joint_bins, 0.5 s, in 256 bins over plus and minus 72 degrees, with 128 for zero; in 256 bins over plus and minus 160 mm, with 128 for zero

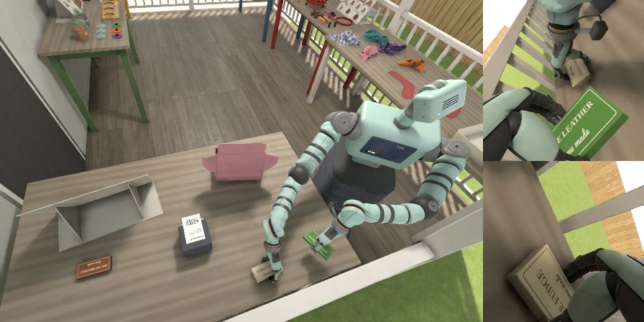R joints 59 29 4 44 61 -72 -40, 712 -345 813, 21 -23 -95, 73 68 0, 68, tips 13 -1 105, 17 79 105, 3 80 105. L joints 91 2 -63 57 68 -78 66, 569 -183 899, 2 3 -100, -86 50 0, 51, tips 13 -7 104, 18 -70 105, 3 -70 105. Torso joints 205. Base. Camera 1000 -438 1839, -59 -15 -79, -34 94 7

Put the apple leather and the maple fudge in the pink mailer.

128 128 128 128 128 128 128 180 128 133 128 128 123 128 128 122 128 128 128 128 128 128 128 128 114 128 128 128 128 128 128 128 128 128 128 128 128 128
